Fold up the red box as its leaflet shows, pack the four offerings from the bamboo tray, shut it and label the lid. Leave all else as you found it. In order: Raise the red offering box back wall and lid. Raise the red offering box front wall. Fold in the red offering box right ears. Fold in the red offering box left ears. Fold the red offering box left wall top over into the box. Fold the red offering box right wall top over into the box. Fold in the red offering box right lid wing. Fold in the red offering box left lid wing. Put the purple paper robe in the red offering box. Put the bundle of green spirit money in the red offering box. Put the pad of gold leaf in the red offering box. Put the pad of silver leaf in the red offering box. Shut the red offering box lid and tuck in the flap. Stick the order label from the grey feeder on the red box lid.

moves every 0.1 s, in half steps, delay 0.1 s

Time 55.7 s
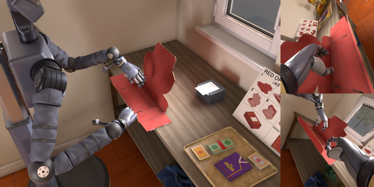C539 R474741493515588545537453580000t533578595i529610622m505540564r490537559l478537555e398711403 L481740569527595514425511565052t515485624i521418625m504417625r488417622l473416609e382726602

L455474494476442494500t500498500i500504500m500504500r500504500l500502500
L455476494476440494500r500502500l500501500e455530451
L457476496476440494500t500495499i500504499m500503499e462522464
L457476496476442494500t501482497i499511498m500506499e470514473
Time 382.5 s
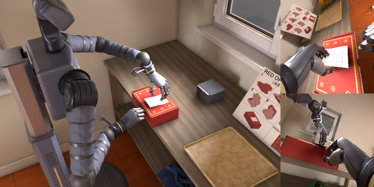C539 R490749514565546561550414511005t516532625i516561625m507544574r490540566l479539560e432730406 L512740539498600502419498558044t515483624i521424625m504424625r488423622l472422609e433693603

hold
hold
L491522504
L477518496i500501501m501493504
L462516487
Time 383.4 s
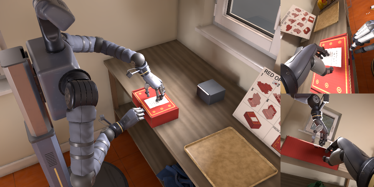C539 R490749515565546561550414511005t516532625i516561625m507544574r490540566l479539560e432730406 L505740536498600502418497558048t515483624i521425626m503417627r488423622l472422609e429694605

L456510481500500506500m501505500
L456508481m501505499
L456506481m501505499
L463506483m501504499
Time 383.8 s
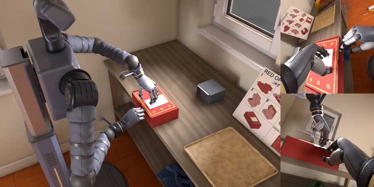C539 R490749515565546561550414511005t516532625i516561625m507544574r490540566l479539560e432730406 L496740531497600502418496557046t515483624i521424625m504421627r488423622l472422609e426696606

L479504491
Lm500502500
L498502501
L498502501m499501500
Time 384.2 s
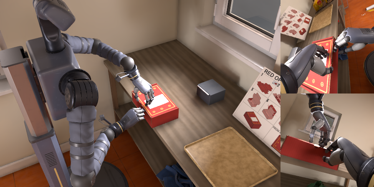C539 R490749515565546561550414511005t516532625i516561625m507544574r490540566l479539560e432730406 L491741529495600502418495558044t515483624i521424625m505424626r488423622l472422609e425697606

R499496492t499494500i499506500 L498494505t500506500i500494500m499494500r500494500l501495500
R492478464t499485500i499515500 L497468514499494498500t500514500i500485500m499484499r500486500l501488500
R494462438496500501500t500478500i500522500e490462437 L498446527499488496500t500517500i500483500m499481499r500484500l501486498
R519454430494498500500e504454429 L496444538498484494500r500488500
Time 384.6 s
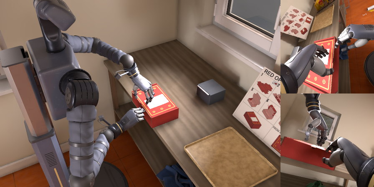C539 R489746510565546561551415511019t515524625i515570625m507544574r490540566l479539560e432728402 L491736531496600502417496555062t515492624i521414625m504414625r488414622l473412609e424696607

R543454431494498500500i500510500 L496456549497480493500m500495500l500494498
R555456433492498501500 L499464556496476491500l499495498
R556456435492498501500 L498468559496474489500
R553454433492498501500 L496468560496474489500
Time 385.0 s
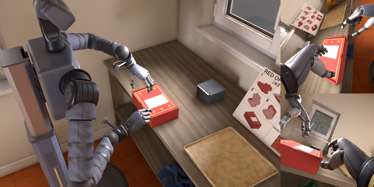C539 R498736494563551559551416517039t515510625i515584625m507544574r490540566l479539560e436717387 L490727542502600499409502541080t515501624i521406625m504406625r488406622l473407608e417691613

R553454433492498501500 L496468560496474491500
R555456433492498501500 L498468559496474491500
R548462442494500500500 L499474552496476491500
R526478468496500500500 L499486530
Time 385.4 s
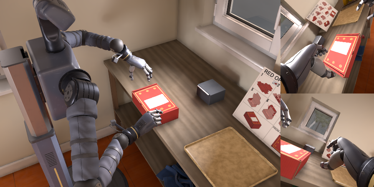C539 R510727480561555557552418523040t515509625i515584625m507544574r490540566l479539560e446700374 L490720555511599497403511522080t515501624i521406625m504406625r488406622l473407608e406688618

hold
L499500498500500500500
hold
hold
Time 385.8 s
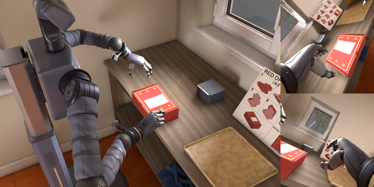C539 R511725478561555557552418524040t515509625i515584625m507544574r490540566l479539560e450694370 L490718557512599497403512519080t515501624i521406625m504406625r488406622l473407608e403687619

hold
R500500500
R499498498
hold
R497500499
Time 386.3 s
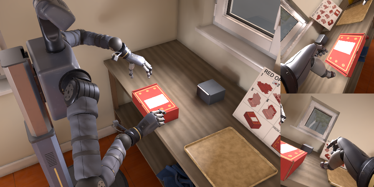C539 R511725477561555557552418524040t515509625i515584625m507544574r490540566l479539560e450694370 L490719557512599497403512519080t515501624i521406625m504406625r488406622l473407608e403687619

hold
hold
L537528479504524511500
L575556457508548520500
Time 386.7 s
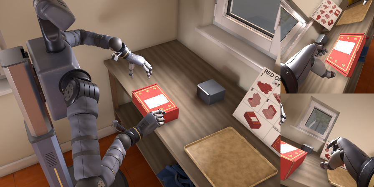C539 R511725477561555557552418524040t515509625i515584625m507544574r490540566l479539560e450694370 L491719557511599497403511521080t515501624i521406625m504406625r488406622l473407608e403687619

L595566447509556522500
L589566447508552520500
L558562457504534511500e578508452
L527556472503514503500
